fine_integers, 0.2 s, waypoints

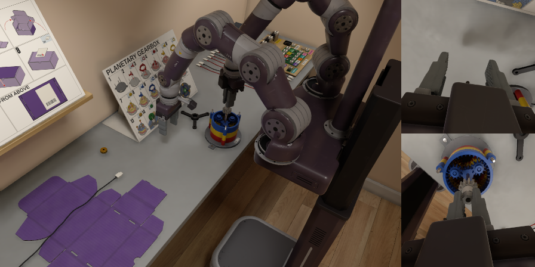R 332 -19 172, 0 -1 -100, 87 -50 0, 15. L 484 144 80, 1 0 -100, 6 -100 0, 61. Base. Camera -106 932 948, 37 -64 -67, -83 -55 7
33209,-1948,17201,27121,15726,-101,1514,48394,14360,7986,31374,900,159,6053,0,0,0

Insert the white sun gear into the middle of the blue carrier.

33172,-1924,16680,27379,15558,-96,821,48391,14351,7986,31369,900,156,6053,-5,-15,0
